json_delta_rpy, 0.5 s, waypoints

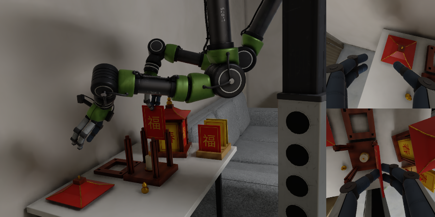R 467 169 1084, 14 -10 -99, 36 -92 14, 0, tips 0 -9 145, 12 7 146, -12 7 146. L 371 523 1047, 43 39 -82, 56 -82 -10, 51, tips 0 35 146, 12 -34 146, -12 -34 147. Base. Camera -460 856 1299, 77 -61 -19, -64 -77 -8

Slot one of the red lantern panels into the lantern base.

{"right": {"position": {"x": 0.0, "y": 0.4, "z": -86.1}, "rotation": {"roll": 0.2, "pitch": 0.3, "yaw": 0.3}, "thumb": {"thumb_x": 0.0, "thumb_y": 13.2, "thumb_z": -6.0}, "index": {"index_x": 0.0, "index_y": -11.7, "index_z": -5.5}, "middle": {"middle_x": 0.0, "middle_y": -11.7, "middle_z": -5.5}}, "left": {"position": {"x": 0.1, "y": 0.1, "z": -0.1}, "thumb": {"thumb_x": 0.0, "thumb_y": 0.2, "thumb_z": 0.0}, "index": {"index_x": 0.0, "index_y": -0.3, "index_z": 0.7}, "middle": {"middle_x": 0.0, "middle_y": -0.8, "middle_z": -0.1}}, "base": {"forward": 0.1, "left": 0.0, "turn_left": 0.0}}
